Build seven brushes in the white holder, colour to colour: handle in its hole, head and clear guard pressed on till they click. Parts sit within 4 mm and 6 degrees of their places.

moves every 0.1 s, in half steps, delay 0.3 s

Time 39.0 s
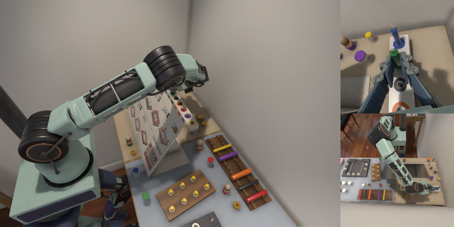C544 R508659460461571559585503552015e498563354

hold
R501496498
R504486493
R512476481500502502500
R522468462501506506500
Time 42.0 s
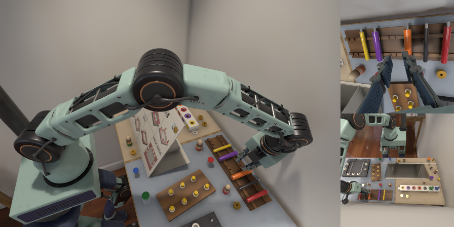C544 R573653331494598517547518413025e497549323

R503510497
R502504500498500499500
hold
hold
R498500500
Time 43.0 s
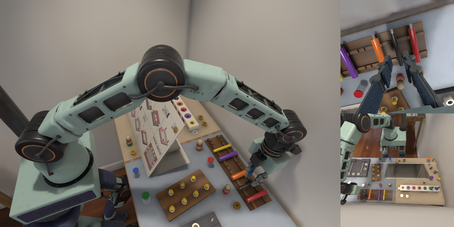C544 R577658324500600500536500407025e498550328

R500544502
R500536502
R500524500
R500512500
R500504500
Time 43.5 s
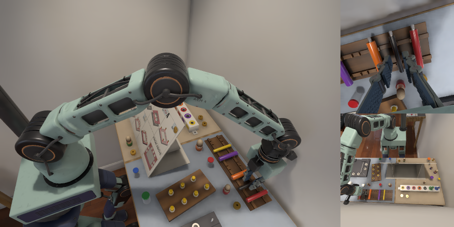C544 R577668324500600500536500407025e500556328

hold
R500500500500498500482
hold
R500500500500500500500
hold
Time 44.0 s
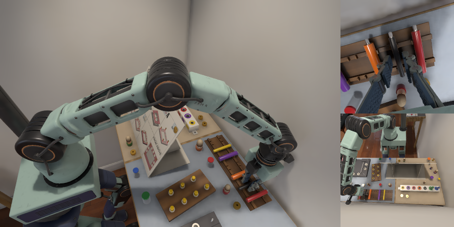C544 R577670324500600500537500407024e501557328

R500500500
hold
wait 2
R500490500
R500478500
R494462508500506500500
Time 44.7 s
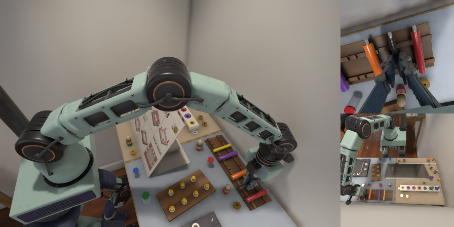C544 R577670324500600500537500407010e501557328

R486456520500512500500
R477454541500522500500
R466462562500534502500
R457472576500544502500
R451480586500548500500
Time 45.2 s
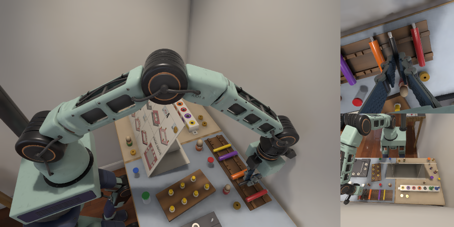C544 R575662327500600500531500405010e496549331

R449482588500550500500
R447482589500550502500
R447486589500552502500
R447492589500552502500
R449500588500552502500e462488563
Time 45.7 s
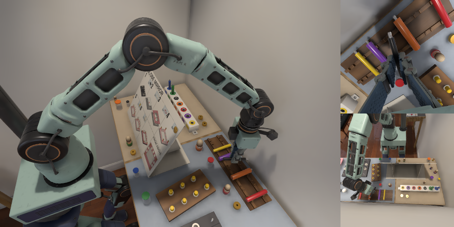C544 R562655349501600500488500401010e485538346

R449506588500552502500e462494563
R450512590500550500500
R449514588500550500500
R449516586500550500500
R449518586500550500500
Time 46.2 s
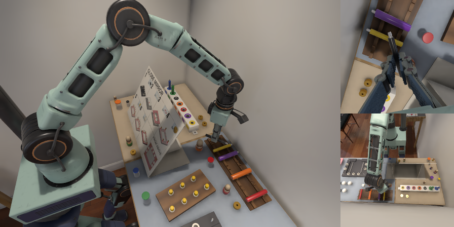C544 R547654373500600500442500418010e474535362

R455520579500548500500
R462518565502542501500
R475516543502530501500
R487512522500518500500
R494508510
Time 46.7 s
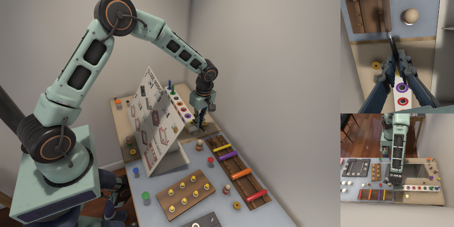C544 R533659396500600500412500453010e465537376

hold
R500500500
hold
R500500500
R500504498502500500500
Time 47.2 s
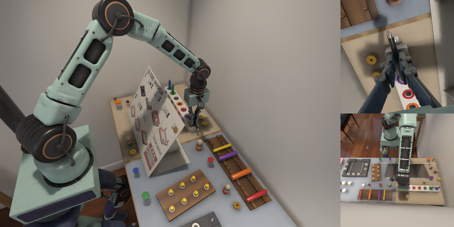C544 R531661401500600500407500464010e464539378

R499510496
R500510498502500501500
R500510498502502501512
hold
hold
hold
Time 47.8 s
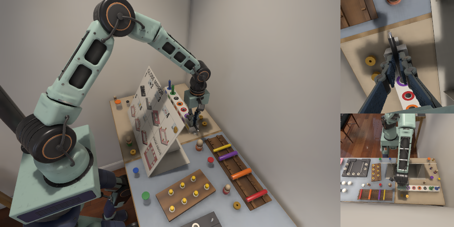C544 R530664400500600502407500464014e465539377

R500502500502500501500
R501500498509500504500
R501498494516500506500
R502498491523500509500
R505496488529498509500
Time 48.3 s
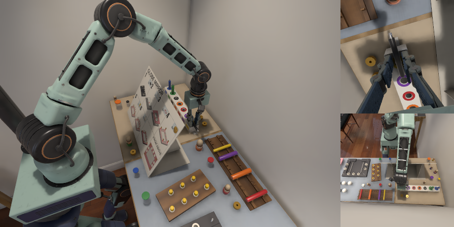C544 R531663400498600505407500464022e467538376

R507496488533500510500
R505496488534500512500
R505498488532500513500
R505500488532500513500
R503502489531500511500
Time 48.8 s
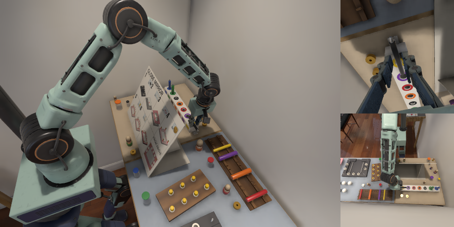C544 R532663397488594531407500464023e478536360

R503502489533500510500
R504504491531500511500
R504506493527500510500
R501504496520500507500
R500502498516500506500
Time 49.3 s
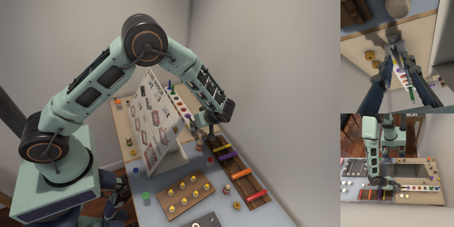C544 R533663394478579557407500464023e490543344

hold
hold
R500500500
hold
hold
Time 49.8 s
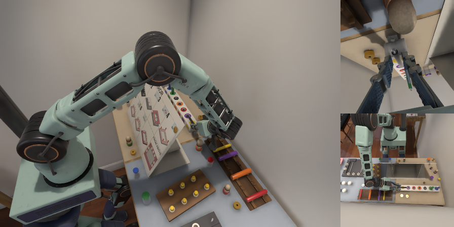C544 R533664394475571566407500464023e494547339

hold
R500500500500500500484
hold
hold
hold
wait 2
